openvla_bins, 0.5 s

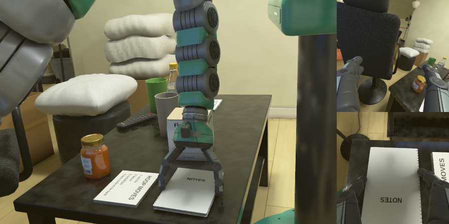R 49 168 782, -9 98 -16, -96 -4 28, 114, tips 0 -66 146, 12 61 148, -12 69 146. L -353 -13 576, -41 -16 90, 88 -34 34, 126, tips 0 75 145, 12 -74 147, -12 -74 147. Camera 418, -9 -95 -29

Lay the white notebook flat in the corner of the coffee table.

129 133 130 128 127 129 201 128 128 128 128 128 128 128 127 128 128 128 128 128 128 128 255 128 128 128 128 128 128 128 128 128
